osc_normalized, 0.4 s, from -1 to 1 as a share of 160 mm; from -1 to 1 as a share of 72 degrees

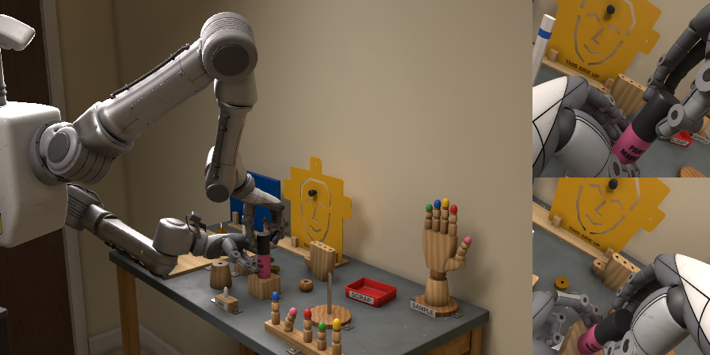R 423 -461 962, 0 0 -100, 86 -51 0, 38, tips 14 23 134, 26 77 136, 6 77 135, -11 43 71. L 423 -452 895, -7 -90 -42, -100 8 0, 38, tips 14 -23 134, 25 -77 135, 6 -77 135, -10 -43 71. Base. Camera -908 -1233 1521, 84 48 -25, 49 -87 -2

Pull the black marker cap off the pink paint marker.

[0.003, 0.003, -0.020, 0.000, 0.000, 0.000, 0.55, 0.005, 0.036, 0.000, 0.000, -0.050, 0.000, 0.000, -0.040, 0.000, 0.000, 0.000, 0.000, -0.004, -0.014, -0.009, 0.000, 0.000, 0.000, 0.73, 0.005, -0.029, 0.000, 0.000, 0.040, 0.000, 0.000, 0.039, 0.000, 0.000, 0.000, 0.000, 0.000, 0.000, 0.000]
